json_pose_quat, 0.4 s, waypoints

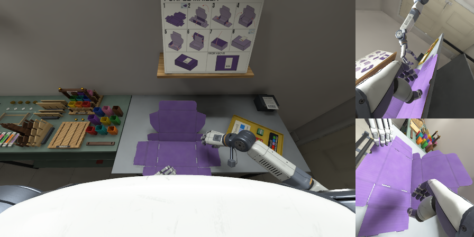R 360 -181 892, 13 -5 -99, 39 92 1, 33, tips 15 23 124, 21 71 125, 4 71 125, -12 71 122, -28 74 109. L 207 37 843, 53 -44 -73, -24 74 -62, 33, tips 15 -23 124, 21 -71 125, 4 -71 125, -12 -72 122, -28 -74 109. Base. Head 0 57. Camera 119 0 1548, 54 0 -84, 0 -100 0
{"right": {"position": [0.360, -0.181, 0.892], "rotation": [0.069, 0.201, 0.977, -0.010], "gripper": 0.033, "thumb": [0.015, 0.023, 0.124], "index": [0.021, 0.071, 0.125], "middle": [0.004, 0.071, 0.125], "ring": [-0.012, 0.071, 0.122], "little": [-0.028, 0.074, 0.109]}, "left": {"position": [0.207, 0.037, 0.843], "rotation": [0.226, -0.204, 0.906, -0.294], "gripper": 0.033, "thumb": [0.015, -0.023, 0.124], "index": [0.021, -0.071, 0.125], "middle": [0.004, -0.071, 0.125], "ring": [-0.012, -0.072, 0.122], "little": [-0.028, -0.074, 0.109]}, "base": [0.000, 0.000, 0.000], "head": [-0.001, 1.000]}

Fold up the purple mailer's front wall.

{"right": {"position": [0.343, -0.096, 0.866], "rotation": [0.073, 0.200, 0.977, -0.011], "index": [0.022, 0.071, 0.125], "little": [-0.028, 0.073, 0.109]}, "left": {"position": [0.190, 0.049, 0.842], "rotation": [0.165, -0.244, 0.889, -0.350], "thumb": [0.015, -0.022, 0.124], "index": [0.021, -0.071, 0.126], "middle": [0.004, -0.071, 0.126], "little": [-0.027, -0.073, 0.109]}}
